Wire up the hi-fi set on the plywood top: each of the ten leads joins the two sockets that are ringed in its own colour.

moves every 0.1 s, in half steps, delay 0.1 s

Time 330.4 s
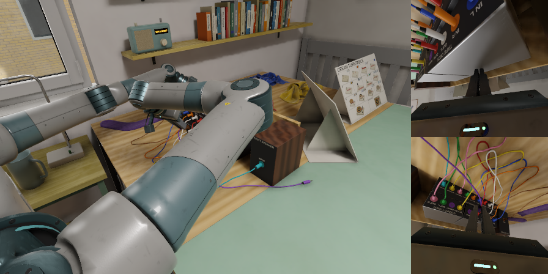C531 R469607450532575558413500549010e516548361 L506605503583556498503499600003e399569437

R577556571502556499500
R573548555500544500500
R557532539500526500500
R544520526
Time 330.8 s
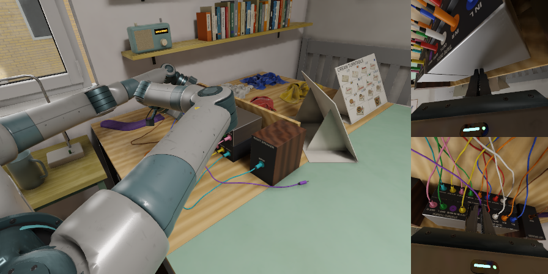C531 R479615464551574544434500575010e500555370 L506605503583556498503499600003e398569437

R528510517
R518506509
hold
R506502501
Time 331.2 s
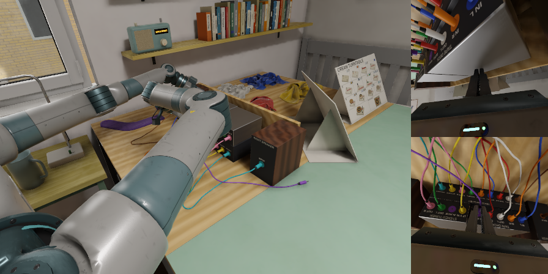C531 R484617467553574541438500579010e498557371 L506605503583556498503499600003e398569437

hold
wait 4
R504502499
R506502498
hold
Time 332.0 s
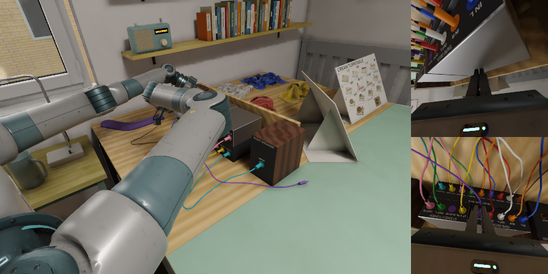C531 R485617468553574541438500579010e498557371 L506605503583556498503499600003e398569437

hold
R502502499
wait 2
R503500501
R504500507500502500500
R508500512500504500500
